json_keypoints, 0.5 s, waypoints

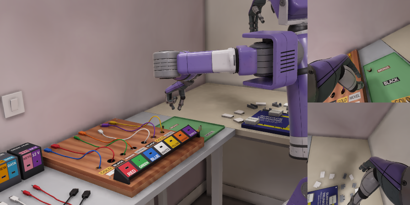R 561 -368 437, -44 18 -88, 83 -29 -47, 96, tips 15 -12 123, 21 106 124, 4 106 125, -13 107 122. L 505 204 138, 3 -4 -100, -86 -50 0, 5, tips 15 -32 124, 15 -61 125, 7 -44 74, -10 -40 66. Base. Camera -763 1141 645, 80 -52 -29, -55 -83 -5
{"right": {"points": [614.2, -389.7, 542.8, 513.4, -351.2, 464.6, 609.6, -385.3, 409.6], "thumb": [15.0, -12.1, 123.0], "index": [21.1, 105.7, 124.2], "middle": [4.0, 106.3, 125.3], "ring": [-12.5, 106.7, 121.6]}, "left": {"points": [501.8, 208.7, 258.3, 494.5, 197.4, 138.4, 516.0, 210.0, 138.5], "thumb": [15.0, -32.5, 124.3], "index": [15.4, -61.2, 125.1], "middle": [6.6, -43.6, 74.0], "ring": [-10.0, -40.1, 65.9]}, "base": [0.0, 0.0, 0.000]}

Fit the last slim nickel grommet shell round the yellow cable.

{"right": {"points": [614.4, -389.7, 542.1, 513.5, -351.1, 464.0, 609.7, -385.2, 409.0], "thumb": [14.9, -12.0, 123.1]}, "left": {"points": [476.1, 97.2, 203.6, 474.9, 95.9, 83.0, 497.3, 106.8, 85.2], "thumb": [15.1, -31.9, 124.3], "index": [15.2, -61.4, 125.4], "middle": [6.6, -43.5, 74.0], "ring": [-10.0, -40.1, 65.8]}, "base": [0.1, 0.1, 0.000]}
